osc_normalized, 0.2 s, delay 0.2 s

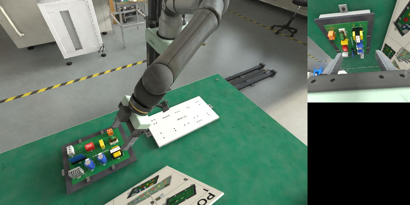R 576 -509 147, 0 -57 -82, 100 0 0, 80. Camera 825 -525 578, -57 31 -76, 46 89 2

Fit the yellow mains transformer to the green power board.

[0.003, 0.008, -0.003, 0.000, 0.000, 0.000, -0.45]
